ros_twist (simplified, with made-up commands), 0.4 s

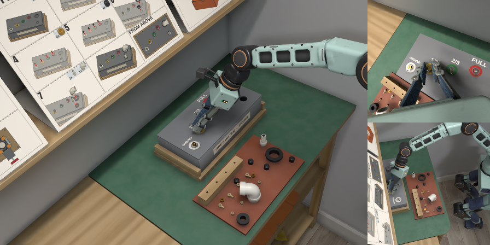R 659 291 921, 25 47 -85, 88 -47 0, 17. Base. Camera -160 704 1871, 64 -28 -71, -49 -87 -10

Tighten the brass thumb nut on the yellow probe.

twist: {linear: {x: 0.001, y: -0.001, z: -0.002}, angular: {x: -0.01, y: 0.01, z: -0.78}}
gripper: {position: 0.000}
cmd_vel: {linear: {x: 0.000, y: 0.000}, angular: {z: 0.000}}
